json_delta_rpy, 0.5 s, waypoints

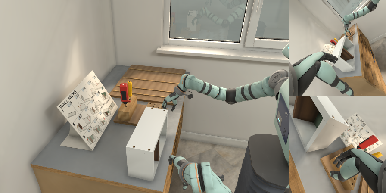R 592 -249 111, 1 1 -100, 94 33 1, 20, tips 13 23 104, 20 56 105, 5 55 105. L 472 314 238, 16 -21 -97, -55 79 -26, 81, tips 12 10 103, 20 -89 104, 5 -90 106. Base. Camera 432 894 912, 22 -82 -52, -97 -25 -2

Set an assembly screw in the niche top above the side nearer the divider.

{"right": {"position": {"x": 9.2, "y": 0.1, "z": -5.7}, "rotation": {"roll": -0.3, "pitch": 0.8, "yaw": 0.0}, "thumb": {"thumb_x": -0.1, "thumb_y": 0.8, "thumb_z": 0.2}, "index": {"index_x": -0.1, "index_y": -0.6, "index_z": 0.2}, "middle": {"middle_x": 0.0, "middle_y": -0.1, "middle_z": 0.0}}, "left": {"position": {"x": 10.6, "y": 1.2, "z": -5.2}, "rotation": {"roll": -0.1, "pitch": 0.7, "yaw": 0.0}, "thumb": {"thumb_x": 0.0, "thumb_y": 0.3, "thumb_z": 0.1}, "index": {"index_x": 0.1, "index_y": 0.0, "index_z": 0.0}, "middle": {"middle_x": -0.4, "middle_y": 0.6, "middle_z": -0.4}}, "base": {"forward": 97.0, "left": 5.5, "turn_left": 0.0}}
